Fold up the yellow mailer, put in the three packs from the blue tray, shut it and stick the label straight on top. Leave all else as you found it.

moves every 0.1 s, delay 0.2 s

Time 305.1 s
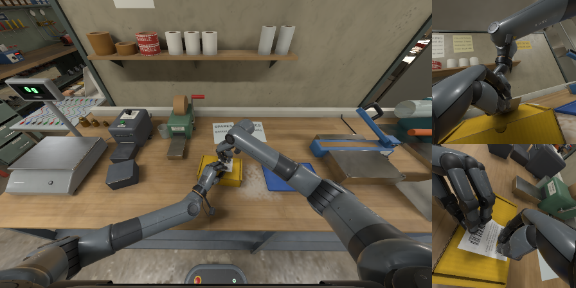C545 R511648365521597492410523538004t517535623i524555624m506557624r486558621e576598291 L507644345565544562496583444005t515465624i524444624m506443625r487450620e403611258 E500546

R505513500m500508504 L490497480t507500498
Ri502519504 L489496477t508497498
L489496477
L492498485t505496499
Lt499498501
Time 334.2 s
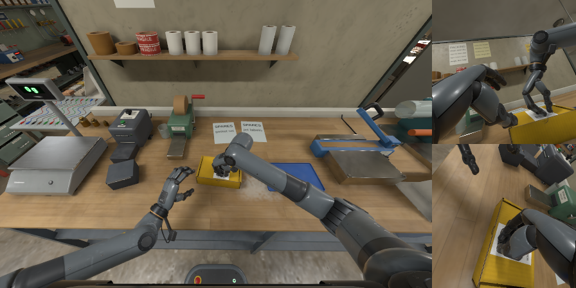C545 R507649344522597491411523539005t517535623i524556624m506558624r486558621e583604280 L472632323559544568502583444070t516497624i527410625m506410624r484410621e379591232 E500546

hold
hold
R502498501i501509502m500503502
R502489505
R503486520m500501501
R505488535i500497499m500498499
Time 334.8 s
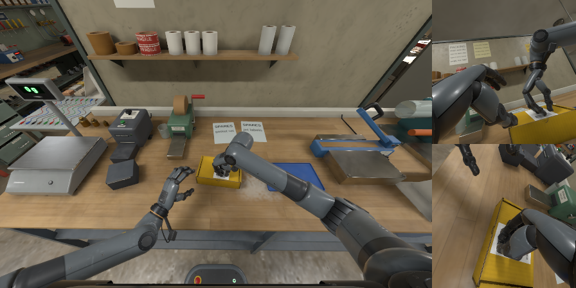C545 R507648344522597491411524539010t517535623i525562626m506561626r486558621e584604280 L472632324559544568502583444070t516497624i527410625m506410624r484410621e379591232 E500546

R506495540i499494498m500497498
R506503538
R503509524i500496499
R502512510
R501512501i500499500
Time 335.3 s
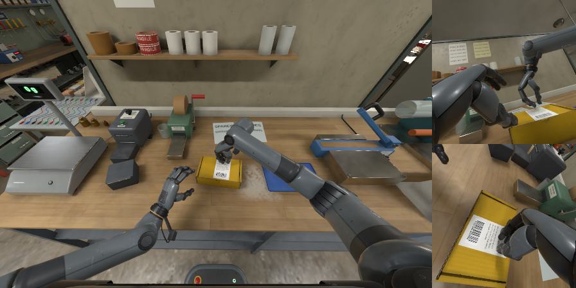C545 R510645362522597490411524539007t517535623i525559625m506558624r486558621e578598289 L472632323559545568502583444070t516497624i527410625m506410624r484410621e380591232 E500546

R501511499
R501509499
Ri500503501m500501501
hold
Ri500505502m500503502
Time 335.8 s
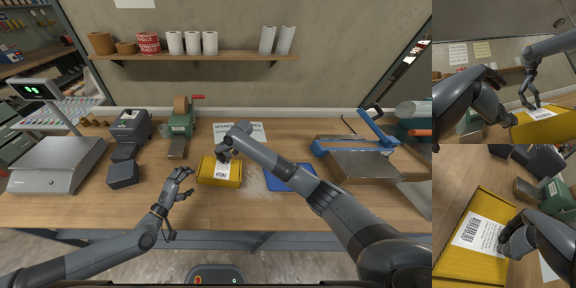C545 R510649364522597491411523539004t517535624i524555623m506556623r486558621e576599291 L472632324559544568502583444070t516497624i527410625m506410624r484410621e380591233 E500546

Ri501506502
Ri501507503m500504502
Ri501507503m500504502
Ri501508503m500505503
R503505499t500497500i501512503m500508503r500503500
R502488499t500492500i502519502m500515502r499509500
R502469498500500500500t500486500i502527501m500520501r499510500
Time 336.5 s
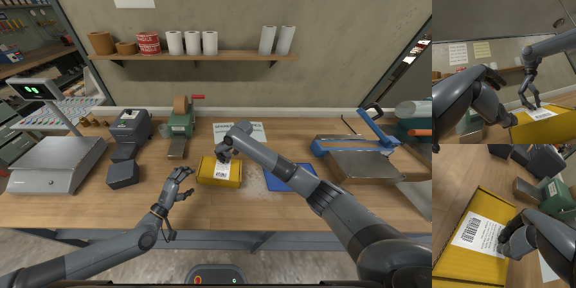C545 R510648364521597491411523539004t517535623i524555624m506557624r486558621e576599291 L472632324559544568502583444070t516497624i527410625m506410624r484410621e380591233 E500546

R511462491502504502500t500483500i502520499m500518499r499513500
R522467479503508505500t500482500i501513499m500515499r499516500
R531477470504510506500t500481500i501510499m500514499r498520500
R536483468504512507500t500486500i501507500
R537487468503512507500m500506500r499510500
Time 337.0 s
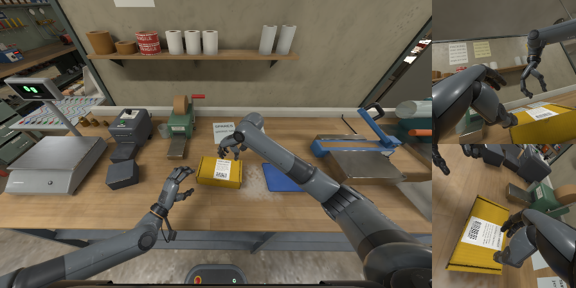C545 R516633357516598493413518546051t517515624i527584625m506582625r485577621e585598286 L472632323559544567502583444070t516497624i527410625m506410624r484410621e380591232 E500546

R536488468503512507500
R535488467503512506500m500501500
R533488469503512506500
R521492480502507504500
hold
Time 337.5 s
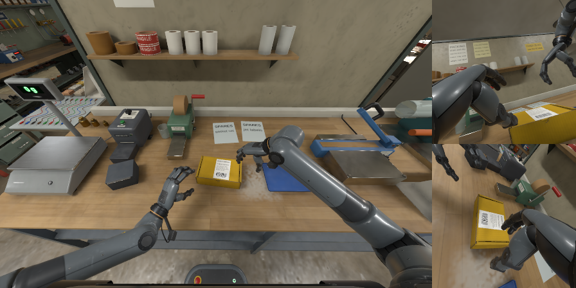C545 R533627342504600498423504564070t517504624i527590625m506590625r484590621e604601260 L472632323559544567502583444070t516497624i527410625m506410624r484410621e379591232 E500546

hold
hold
hold
hold
hold
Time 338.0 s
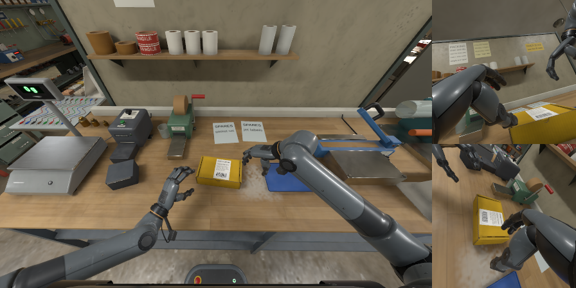C545 R538625337500600500427500568070t517504624i527590625m506590625r484590621e608600251 L472633323559545567502583444070t516497624i527410625m506410624r484410621e380591232 E500546

hold
R500500500
hold
hold
hold
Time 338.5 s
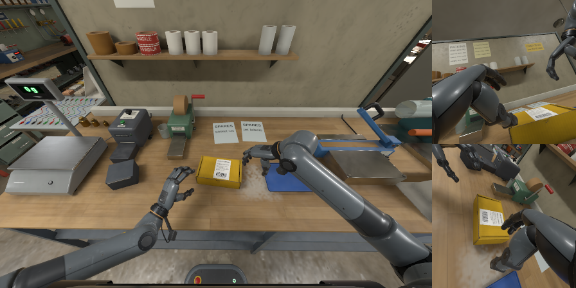C545 R538625337500600500427500568070t517504624i527590625m506590625r484590621e608600252 L472632323559544568502583444070t516497624i527410625m506410624r484410621e379591232 E500546

hold
hold
hold
hold
hold
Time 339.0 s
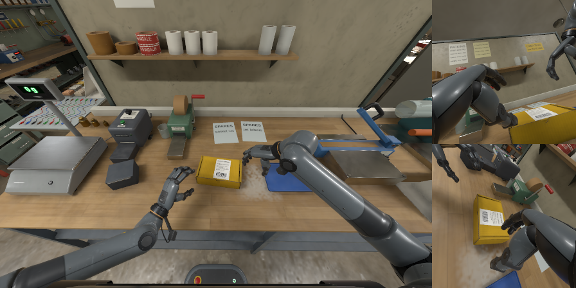C545 R538625337500600500427500568070t517504624i527590625m506590625r484590621e608600252 L472632323559544568502583444070t516497624i527410625m506410624r484410621e379591232 E500546

hold
hold
hold
hold
hold
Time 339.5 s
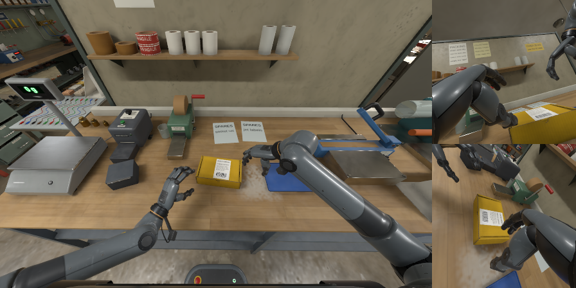C545 R538625337500600500427500568070t517504624i527590625m506590625r484590621e608600252 L472632323559544568502583444070t516497624i527410625m506410624r484410621e379591232 E500546

done
